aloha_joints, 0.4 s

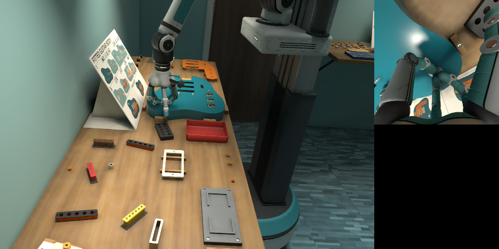R joints -25 53 99 0 28 35, 543 221 42, 1 0 -100, 98 -18 1, 9, tips 0 -15 131, 110 -36 130, 7 8 131, -8 9 130, -111 -36 130. Torso joints 831. Base. Camera 602 1373 600, -13 -86 -49, -99 11 7
[-0.428, 0.919, 1.731, 0.002, 0.486, 0.604, 0.05, 0.000, -0.015, 0.131, 0.110, -0.036, 0.130, 0.007, 0.008, 0.131, -0.008, 0.009, 0.130, -0.111, -0.036, 0.130, 0.831, 0.000, 0.000, 0.000]

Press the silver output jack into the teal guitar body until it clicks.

[-0.427, 0.911, 1.740, -0.001, 0.486, 0.606, 0.05, 0.000, -0.015, 0.132, 0.111, -0.036, 0.129, 0.007, 0.009, 0.131, -0.008, 0.009, 0.131, -0.111, -0.036, 0.129, 0.830, 0.000, 0.000, 0.000]
